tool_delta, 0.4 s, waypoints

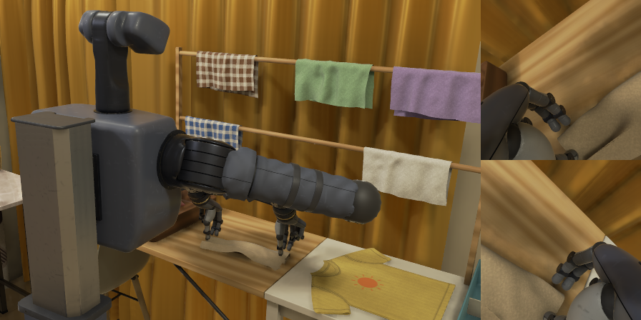R 154 648 1290, -3 100 -7, 43 8 90, 34, tips 15 22 124, 24 71 125, 6 72 125, -10 40 66, -21 39 60. L -70 648 1378, -4 100 -7, -40 -8 -91, 30, tips 15 -24 124, 23 -69 126, 6 -69 125, -10 -40 67, -21 -39 60. Base. Camera 680, 1 28 96, 100 -4 0

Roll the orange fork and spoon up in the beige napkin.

R503501516497501499494t500505499i500496500m500497499r500500500l500500500 L501497516503500500494t500496500i500504499m500503500r499500500l500500500 B500500500
